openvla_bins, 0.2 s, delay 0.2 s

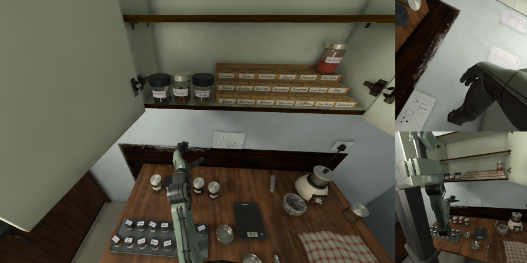R -25 119 771, 62 -30 73, -76 -45 46, 89, tips 20 2 149, 27 110 150, 5 111 150, -16 111 146. Base. Head 24 38. Camera 1029, 0 -79 -62

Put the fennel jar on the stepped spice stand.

97 139 146 128 128 128 197 128 128 128 128 128 128 128 128 128 128 128 128 128 128 128 128 128
